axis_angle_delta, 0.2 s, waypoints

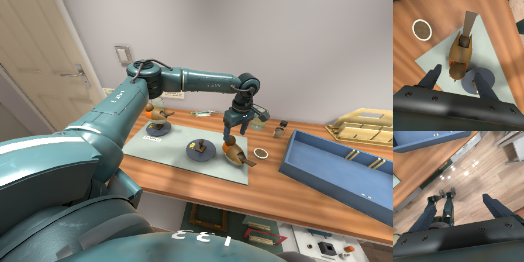R 354 -325 320, 0 0 -100, 0 -100 0, 110. L 526 167 139, 1 1 -100, -90 43 0, 77. Base. Head 36 39. Camera 99 51 491, 63 46 -62, 59 -81 0

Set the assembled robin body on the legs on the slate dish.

right position: 0.0 0.0 0.0
left position: -0.8 -1.6 -1.9; rotation: -0.09 0.99 0.07 0.7; gripper: 8.7
base: 0.0 0.0 0.0
